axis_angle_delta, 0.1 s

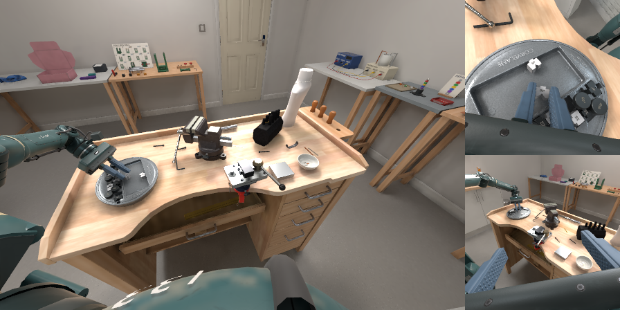R 399 -321 647, 28 92 -27, 95 -22 24, 110. L 422 517 315, 5 -72 -69, -100 -6 0, 20. Base. Head 14 41. Camera 111 21 781, 73 19 -66, 25 -97 0

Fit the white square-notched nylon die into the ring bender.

right position: 0.0 0.0 0.0
left position: 0.2 -1.4 2.5; rotation: -0.04 -0.01 1.00 0.7; gripper: 0.0
base: 0.0 0.0 0.0
